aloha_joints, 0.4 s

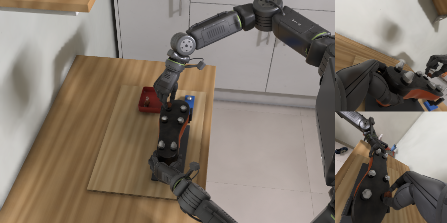R joints 94 57 -106 89 117 -47 -42, 556 -236 162, -1 0 -100, 48 88 0, 6, tips 14 26 104, 13 52 105, 6 38 53, -8 35 47, -18 35 43. L joints 19 15 -34 93 61 -28 42, 532 -58 107, -1 -97 -26, -100 1 0, 59, tips 13 -5 105, 17 -77 106, 3 -76 106, -10 -75 102, -23 -73 92. Torso joints 714. Base. Camera 408 816 1118, 10 -72 -68, -99 -14 0
[0.323, 0.258, -0.601, 1.631, 1.070, -0.493, 0.731, 0.74, 0.013, -0.005, 0.105, 0.017, -0.077, 0.106, 0.003, -0.076, 0.106, -0.010, -0.075, 0.102, -0.023, -0.073, 0.092, 1.642, 0.992, -1.843, 1.553, 2.040, -0.828, -0.726, 0.07, 0.014, 0.026, 0.104, 0.013, 0.052, 0.105, 0.006, 0.038, 0.053, -0.008, 0.035, 0.047, -0.018, 0.035, 0.043, 0.714, 0.000, 0.000, 0.000]

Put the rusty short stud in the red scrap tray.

[0.324, 0.257, -0.601, 1.630, 1.070, -0.493, 0.731, 0.55, 0.014, -0.037, 0.100, 0.017, -0.062, 0.106, 0.003, -0.067, 0.105, -0.010, -0.070, 0.102, -0.024, -0.074, 0.092, 1.653, 0.995, -1.839, 1.556, 2.040, -0.841, -0.719, 0.00, 0.016, 0.044, 0.098, 0.016, 0.035, 0.099, 0.006, 0.038, 0.053, -0.008, 0.036, 0.047, -0.018, 0.034, 0.043, 0.714, 0.000, 0.000, 0.000]
